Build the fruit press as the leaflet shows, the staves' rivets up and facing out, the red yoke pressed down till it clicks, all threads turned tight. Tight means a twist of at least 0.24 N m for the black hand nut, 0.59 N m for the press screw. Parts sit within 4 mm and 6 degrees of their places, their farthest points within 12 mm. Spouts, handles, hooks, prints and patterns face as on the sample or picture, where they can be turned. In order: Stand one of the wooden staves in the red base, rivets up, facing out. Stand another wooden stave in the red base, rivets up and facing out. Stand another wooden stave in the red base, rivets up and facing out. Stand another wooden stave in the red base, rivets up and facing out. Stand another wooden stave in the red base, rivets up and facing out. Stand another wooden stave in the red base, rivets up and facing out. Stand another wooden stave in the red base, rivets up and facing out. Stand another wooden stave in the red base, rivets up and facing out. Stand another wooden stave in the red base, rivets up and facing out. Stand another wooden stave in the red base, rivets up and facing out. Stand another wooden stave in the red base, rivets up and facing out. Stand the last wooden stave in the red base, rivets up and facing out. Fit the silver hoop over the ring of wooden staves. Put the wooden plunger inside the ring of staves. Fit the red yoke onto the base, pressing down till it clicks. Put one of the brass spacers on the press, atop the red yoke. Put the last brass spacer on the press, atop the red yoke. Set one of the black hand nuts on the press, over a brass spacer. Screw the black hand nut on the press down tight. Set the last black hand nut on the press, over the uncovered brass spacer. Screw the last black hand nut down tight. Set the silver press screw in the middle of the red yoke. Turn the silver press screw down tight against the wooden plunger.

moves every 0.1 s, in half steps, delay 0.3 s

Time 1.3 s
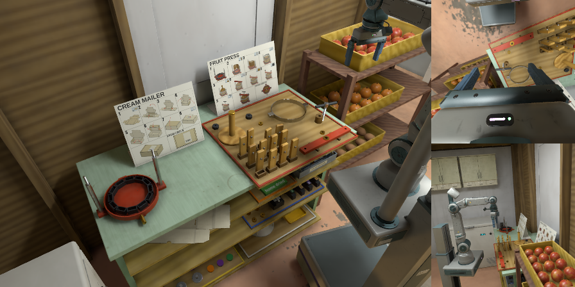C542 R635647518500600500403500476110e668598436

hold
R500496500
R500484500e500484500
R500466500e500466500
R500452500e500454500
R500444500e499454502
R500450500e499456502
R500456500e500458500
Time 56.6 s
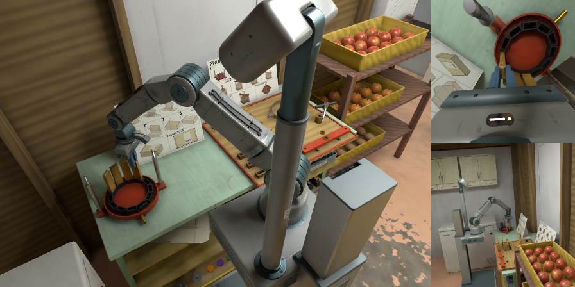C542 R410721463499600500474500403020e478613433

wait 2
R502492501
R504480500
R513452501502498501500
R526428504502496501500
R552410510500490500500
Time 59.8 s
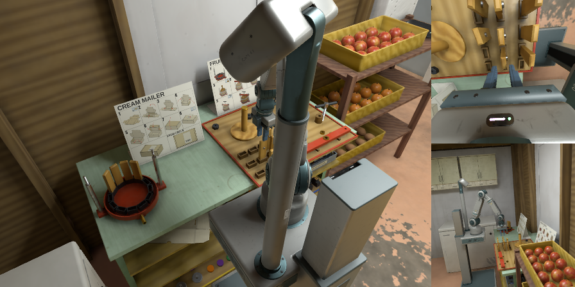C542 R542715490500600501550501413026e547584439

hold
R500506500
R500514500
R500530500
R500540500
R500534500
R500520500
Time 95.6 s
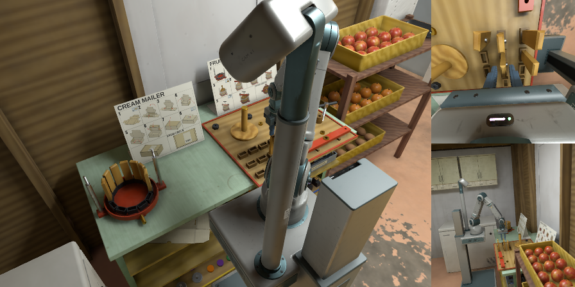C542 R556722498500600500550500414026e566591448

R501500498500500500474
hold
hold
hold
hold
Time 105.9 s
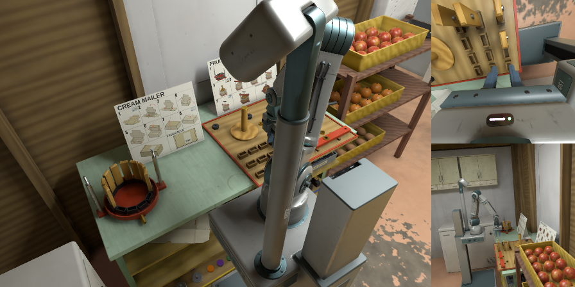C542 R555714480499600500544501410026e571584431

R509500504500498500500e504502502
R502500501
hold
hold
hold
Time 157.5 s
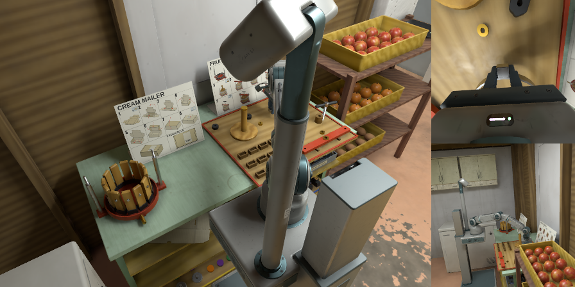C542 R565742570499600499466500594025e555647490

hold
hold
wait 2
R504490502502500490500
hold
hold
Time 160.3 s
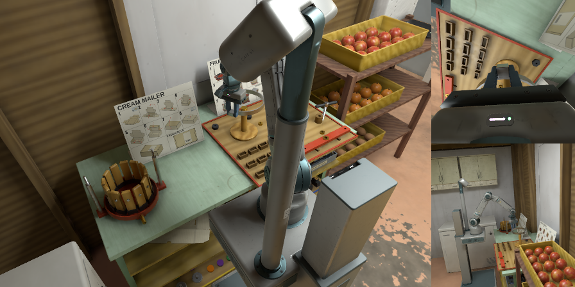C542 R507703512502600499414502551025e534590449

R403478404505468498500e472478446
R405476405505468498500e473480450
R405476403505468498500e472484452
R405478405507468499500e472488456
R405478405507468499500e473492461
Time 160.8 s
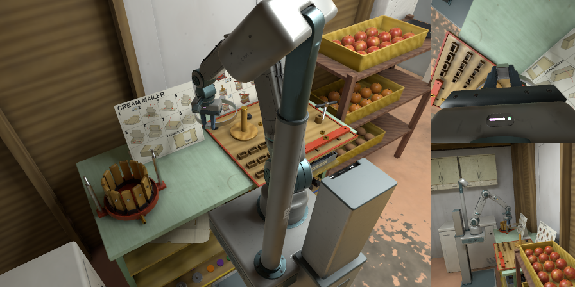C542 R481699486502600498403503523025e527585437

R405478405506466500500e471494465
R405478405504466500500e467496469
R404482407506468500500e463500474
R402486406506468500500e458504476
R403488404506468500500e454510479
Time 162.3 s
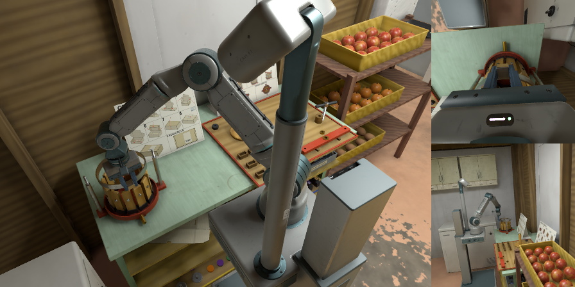C542 R417710422505600498414503449025e487601428

R500494504e509486489
Re512486487
R501492503508500507500
R501492503509500510500
hold
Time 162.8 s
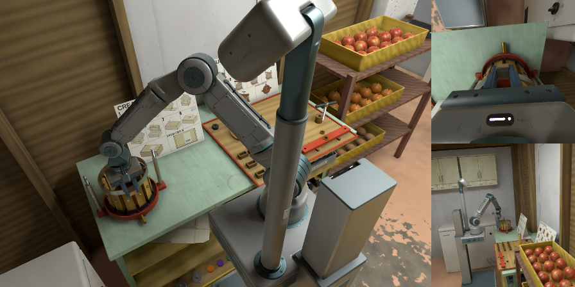C542 R417714422505600498414503449025e486602429

hold
R499492502
R499492502509500506500
R499492502508500507500
hold
hold
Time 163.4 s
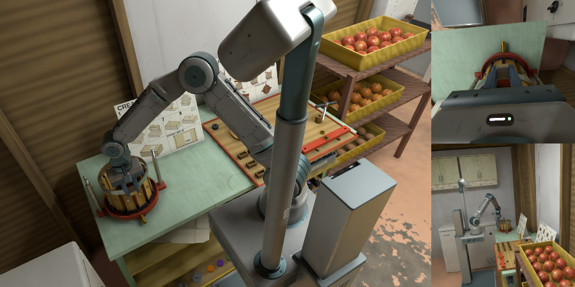C542 R417715422502600499414501450025e486601428

hold
R501492503510500506500
R501492503511500509500
hold
R501494503510500506500
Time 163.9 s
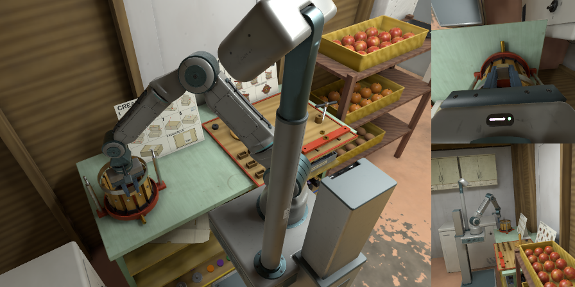C542 R417715422500600499414500450025e487601428

R500498504
R501500503509500506500
R501502503
R501502503
R500502500
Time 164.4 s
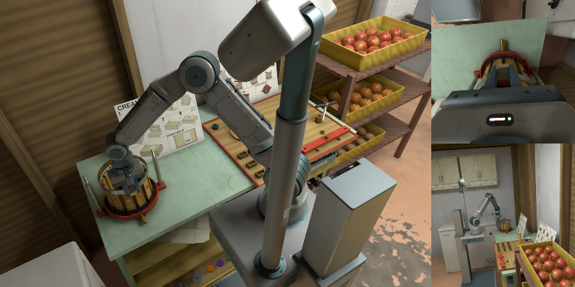C542 R417715422498600502414499450025e487600427

R500502500
R499502502
R501502503
R499502502
R499502502
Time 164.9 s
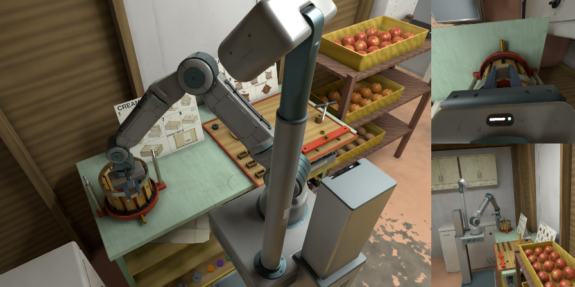C542 R417718422498600502414499450025e486601427

R499502502
R501502503
R501502503
R501502503
R501502503
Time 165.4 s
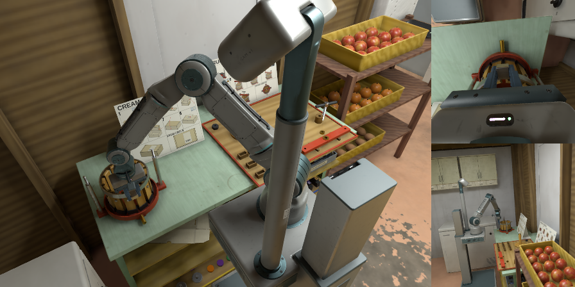C542 R417721422497600502414499450025e484603427

R501502503
R499502502
R499500502
R499496502
R501500503500500500511
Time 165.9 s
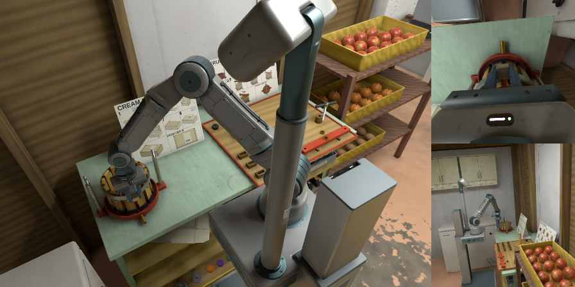C542 R418724422497600502414499450025e483604427

hold
R501500498
hold
hold
hold
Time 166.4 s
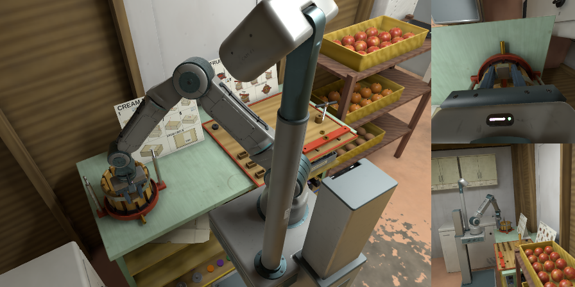C542 R417724423498600501414499450036e482605428

hold
hold
R502492501
R502480501
R505454504
R511434511
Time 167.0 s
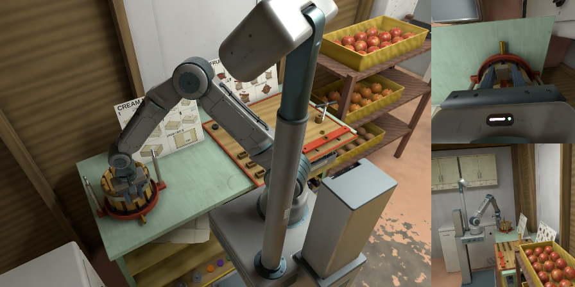C542 R417725422497600502414499449036e482604427

R528432531
R549444550498500499511
R569466575
R582486590
R590496597
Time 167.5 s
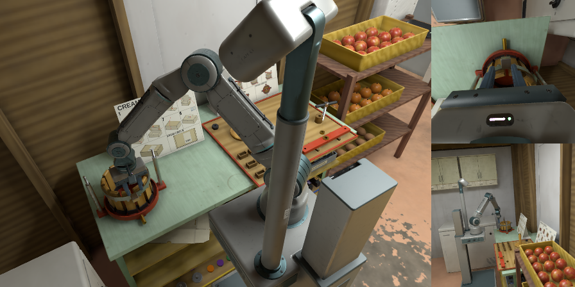C542 R420713425497600502414499449036e490598427

R592498598501502498500
R594498598e563484532
R594500598
R593500600
R591500600
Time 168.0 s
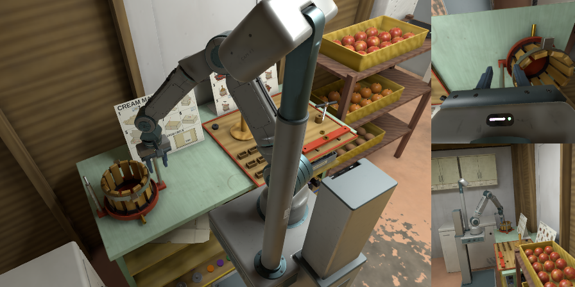C542 R443708450498600502413499450047e510589435

R592498598498502499500
R592500598
R591500600
R591500600501500498500
R591498600
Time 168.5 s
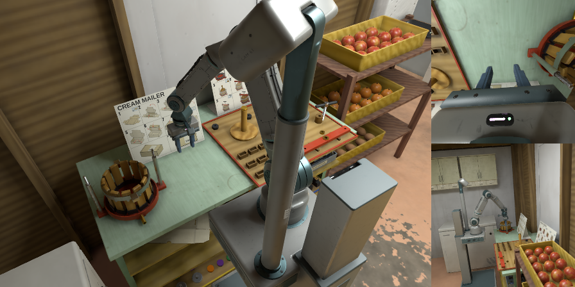C542 R465708473498600501413499451047e522588441

R591498600e551516538
R592498598
R591500600
R589500599500502500500
R591500600
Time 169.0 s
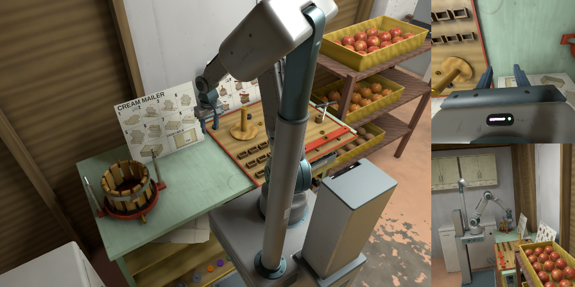C542 R492708502499600501413499451047e538591452

R592498598
R588498596501500498500
R576500583
R561502568
R539500542
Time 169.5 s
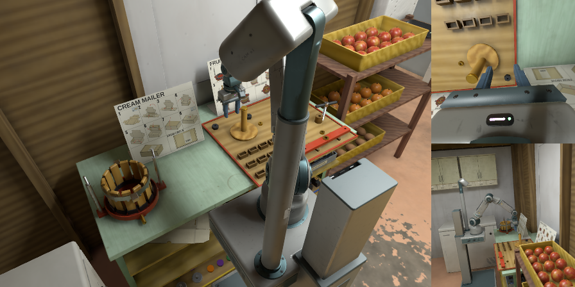C542 R516707528498600501412499452047e548599463

R520500521
hold
hold
R500500500
hold
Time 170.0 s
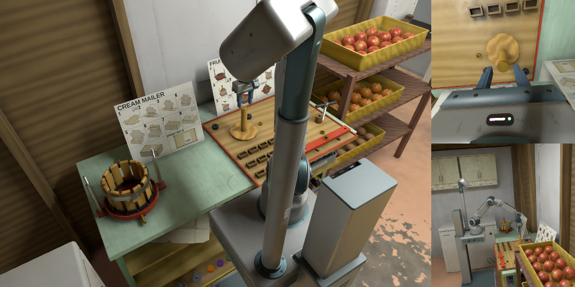C542 R527708540499600501412500452047e552604467

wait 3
R498500499
hold
R498500499
hold
hold
R497506501498502499500
R497516501e504512510
R497532501
R499542502
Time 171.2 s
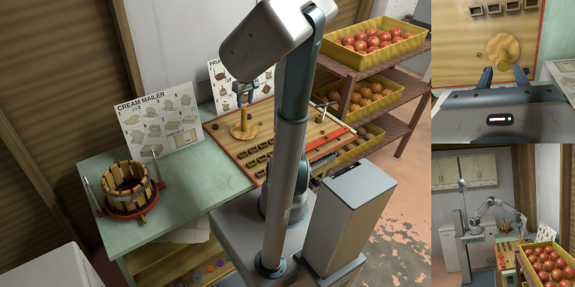C542 R527708540499600501412500452047e552604468

R499534502
R498522499
hold
R500502500
hold
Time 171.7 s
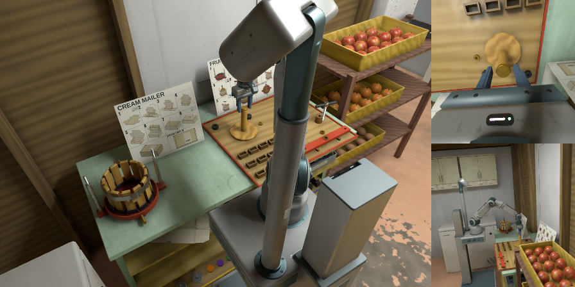C542 R526716541500600500412500453047e552608471

R500500500500500500460
R500500500500500500460
R500500500500500500470
hold
hold
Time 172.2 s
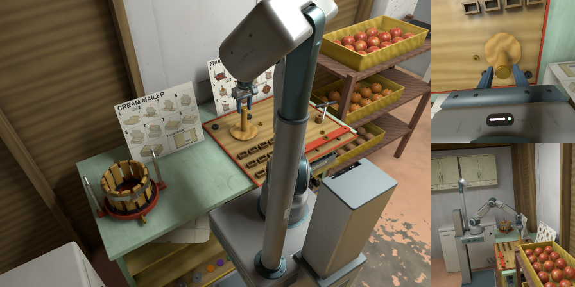C542 R526716540500600500412500453030e552609471

hold
R500492500
R498480499
R495450496
R489426491
R471412475
R449414460500498500500
R425426441
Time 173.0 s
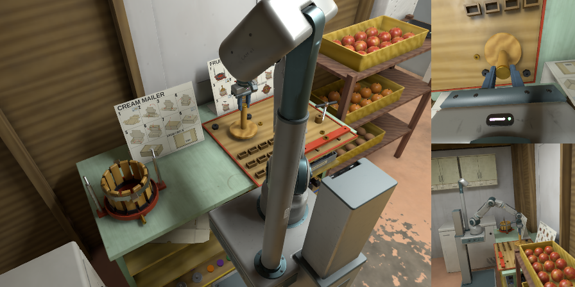C542 R526710540500600500412500453030e552607470

R410442429
R402450422500498500500
R404450422
R402448422500498500500e469472455
R402450422
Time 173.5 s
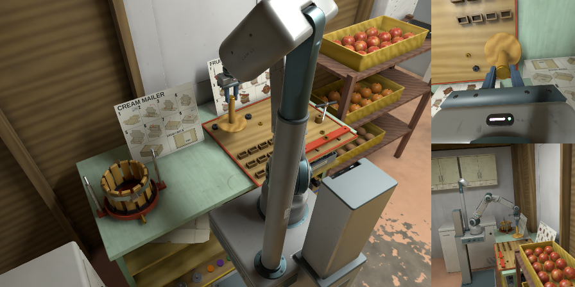C542 R506691525500600500413500451030e544592454

R402450423500498500500
R402450423
R402448423500498500500
R402448422
R404450422500498500500
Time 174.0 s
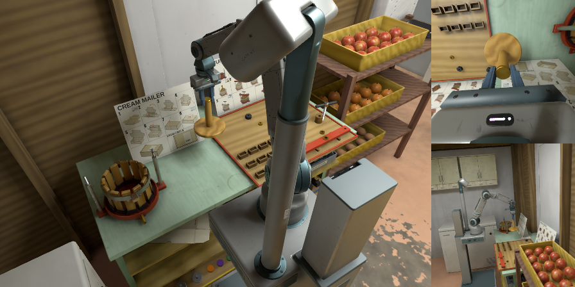C542 R480678504500600500413500450030e535586443

R402450423
R402454423499498502500
R400458423
R400468421499498502500
R397478419500496500500e449516503
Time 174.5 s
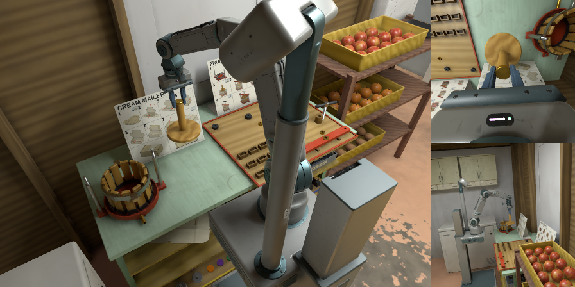C542 R455665484500600500414500449030e526585436

R395486419e441522506
R395494419499498502500e434528503
R399504420499498502500
R405518425
R417544434
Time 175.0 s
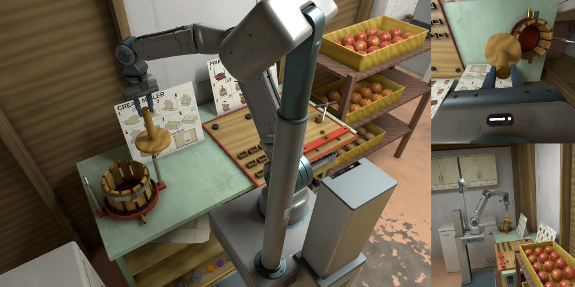C542 R428661463500600499415500447030e511589436

R428566443499498502500
R448576457
R464570472
R484548487
R494524493
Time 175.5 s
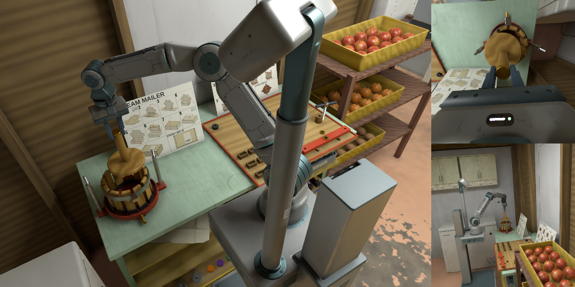C542 R407674446499600499416499446030e494599435

R501506498
hold
hold
hold
hold
